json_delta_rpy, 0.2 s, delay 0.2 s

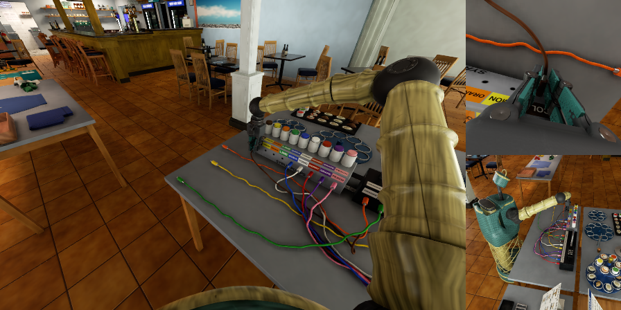R 841 -303 882, -1 1 -100, 82 58 -1, 16. Base. Camera 133 -19 1426, 76 -18 -62, -22 -97 0

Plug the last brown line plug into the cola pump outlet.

{"arm": {"position": {"x": 1.8, "y": -2.8, "z": 0.2}, "grip": 0.00}}
